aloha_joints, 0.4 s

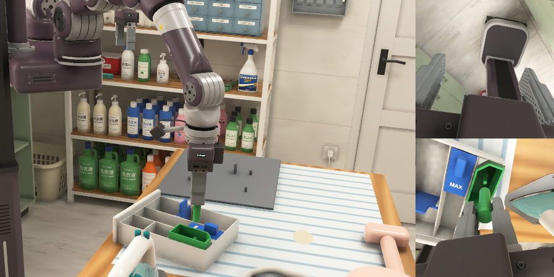R joints 79 59 14 65 0 43 -52, 155 -688 155, 0 0 -100, -46 -89 0, 20. L joints 7 8 12 126 0 34 -7, 347 223 322, 0 0 -100, 0 -100 0, 94. Torso joints 894. Base. Camera -325 -1513 601, 49 81 -32, 87 -50 6
[0.126, 0.148, 0.201, 2.205, 0.003, 0.588, -0.128, 1.00, 1.383, 1.023, 0.236, 1.137, 0.002, 0.747, -0.912, 0.22, 0.894, 0.000, 0.000, 0.000]

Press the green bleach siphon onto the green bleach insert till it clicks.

[0.125, 0.148, 0.201, 2.205, 0.001, 0.588, -0.126, 1.00, 1.384, 1.052, 0.241, 1.120, 0.002, 0.726, -0.910, 0.00, 0.894, 0.000, 0.000, 0.000]
